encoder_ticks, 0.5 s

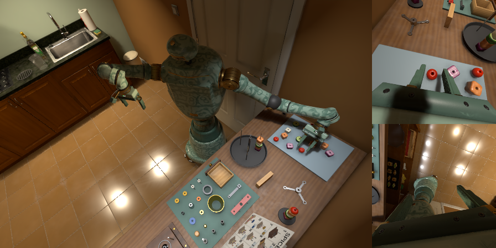R joints 136 53 -93 114 -106 134 -166, 365 -240 1241, 0 0 -100, 0 -100 0, 110. L joints -6 47 73 60 123 -137 -38, 233 692 924, 61 -36 -71, -51 -86 0, 41. Torso joints 345. Base. Camera 885 408 1980, -50 -34 -80, -33 93 -19
3593,2656,985,3339,839,3575,164,110,1981,2585,2880,2734,3446,492,1611,41,345,0,0,2048

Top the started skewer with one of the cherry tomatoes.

3593,2656,984,3339,839,3575,164,110,1993,2579,2878,2725,3422,501,1592,41,345,0,0,2048
